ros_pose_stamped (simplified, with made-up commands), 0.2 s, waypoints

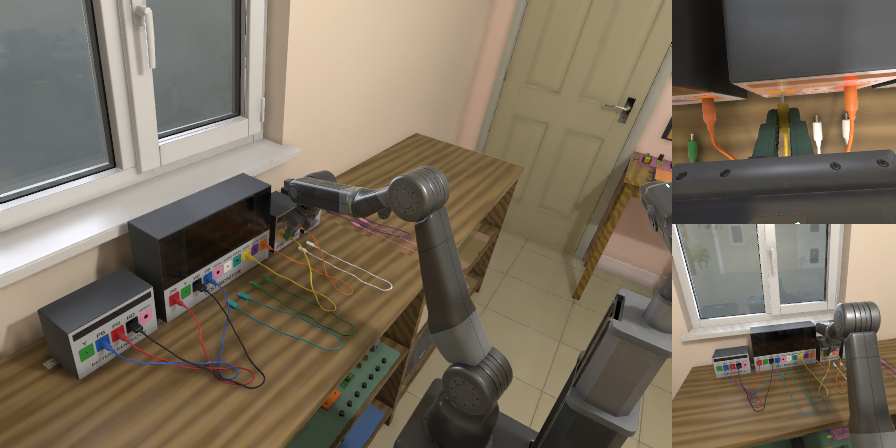R 717 -156 72, 42 0 -91, 0 -100 0, 10. Base. Camera 7 811 851, 42 -74 -52, -83 -55 11
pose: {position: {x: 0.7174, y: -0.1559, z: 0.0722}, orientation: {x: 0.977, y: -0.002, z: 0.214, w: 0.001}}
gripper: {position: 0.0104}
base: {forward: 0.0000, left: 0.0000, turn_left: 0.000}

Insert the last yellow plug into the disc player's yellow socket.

pose: {position: {x: 0.7245, y: -0.1563, z: 0.0724}, orientation: {x: 0.977, y: -0.002, z: 0.214, w: 0.001}}
gripper: {position: 0.0004}
base: {forward: 0.0002, left: 0.0000, turn_left: 0.000}
